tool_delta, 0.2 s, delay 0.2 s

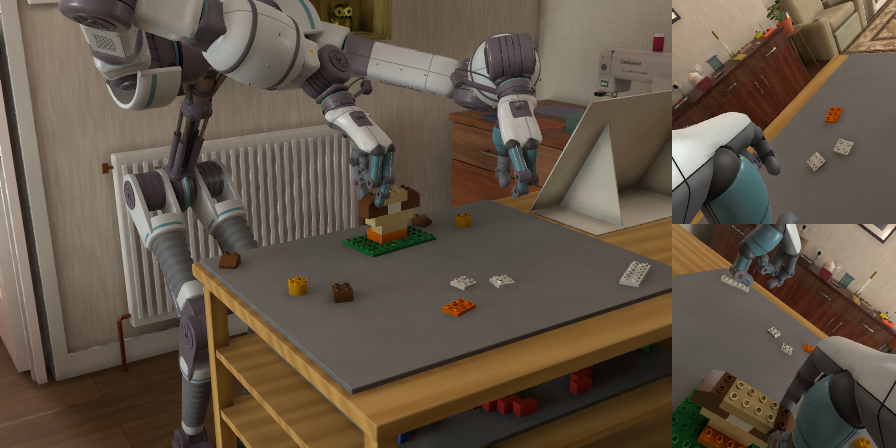R 57 432 1455, 0 100 -1, 57 -1 -82, 13, tips 21 35 153, 23 81 155, 9 56 78. L 303 406 1366, -1 100 0, -11 0 99, 30, tips 24 -24 135, 24 -93 136, 9 -55 93. Base. Camera 546, -1 32 95, 100 2 0

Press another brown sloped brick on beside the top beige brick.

R500500500500500500501t500499500i500501500m500500500 L520471504500500510501t500501500i500500500m500500500
